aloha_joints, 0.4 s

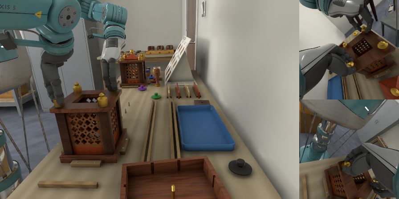R joints 61 31 -80 103 96 -71 -65, 319 -52 1001, 1 0 -100, -62 78 -1, 17, tips 15 31 124, 24 63 126, 6 63 125. L joints 67 36 -84 96 85 -50 -28, 429 63 999, 0 1 -100, -14 99 1, 17, tips 16 -31 124, 24 -63 125, 6 -63 125. Torso joints 450. Base. Camera 590 -494 1153, -9 94 -34, 100 8 -5
[1.166, 0.623, -1.474, 1.677, 1.476, -0.866, -0.484, 0.18, 0.016, -0.031, 0.124, 0.024, -0.063, 0.125, 0.006, -0.063, 0.125, 1.070, 0.548, -1.395, 1.789, 1.669, -1.248, -1.137, 0.17, 0.015, 0.031, 0.124, 0.024, 0.063, 0.126, 0.006, 0.063, 0.125, 0.450, 0.000, 0.000, 0.000]

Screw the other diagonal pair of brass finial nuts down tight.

[1.222, 0.363, -1.441, 1.216, 1.880, -1.363, -1.513, 0.02, 0.017, -0.048, 0.118, 0.022, -0.053, 0.122, 0.006, -0.054, 0.121, 0.852, 0.715, -1.274, 2.127, 1.063, -1.022, -0.144, 0.02, 0.017, 0.048, 0.118, 0.022, 0.053, 0.123, 0.006, 0.054, 0.121, 0.451, 0.000, 0.000, 0.000]
